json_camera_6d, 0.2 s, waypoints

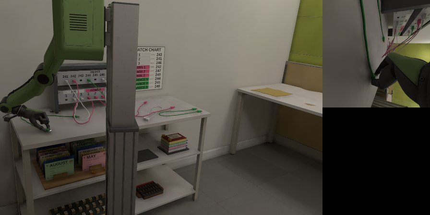R -608 113 1463, 66 74 -13, 46 -26 85, 2, tips 15 34 124, 16 58 125, 6 45 63, -11 43 55. Base. Camera 1352, 7 -95 -30
{"arm": {"position": [-0.608, 0.113, 1.463], "rotation": [-0.599, 0.619, 0.509, 0.458, -0.257, 0.851], "gripper": 0.002, "thumb": [0.015, 0.034, 0.124], "index": [0.016, 0.058, 0.125], "middle": [0.006, 0.045, 0.063], "ring": [-0.011, 0.043, 0.055]}, "base": [0.000, 0.000, 0.000]}

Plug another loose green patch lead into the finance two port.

{"arm": {"position": [-0.609, 0.115, 1.462], "rotation": [-0.608, 0.615, 0.501, 0.449, -0.254, 0.857], "gripper": 0.000, "thumb": [0.020, 0.069, 0.106], "index": [0.023, 0.024, 0.106], "middle": [0.006, 0.045, 0.063], "ring": [-0.011, 0.043, 0.055]}, "base": [0.000, 0.000, 0.000]}
